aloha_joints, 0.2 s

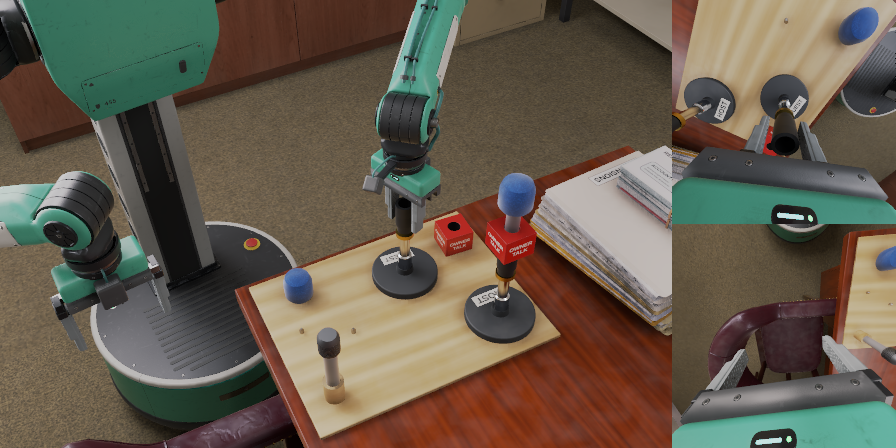R joints 83 39 -72 89 -96 103 -131, 651 -225 247, 0 0 -100, 0 100 0, 110. L joints 103 44 -115 96 98 -73 153, 617 263 154, 0 1 -100, -97 -24 0, 43. Torso joints 610. Camera 1372 -248 1036, -64 32 -70, 50 86 -6
[1.801, 0.769, -2.014, 1.678, 1.705, -1.279, 2.666, 0.39, 1.449, 0.674, -1.265, 1.555, -1.677, 1.790, -2.288, 1.00, 0.610]

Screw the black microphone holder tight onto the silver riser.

[1.800, 0.771, -2.014, 1.679, 1.703, -1.277, 2.700, 0.39, 1.449, 0.674, -1.265, 1.555, -1.677, 1.790, -2.288, 1.00, 0.610]
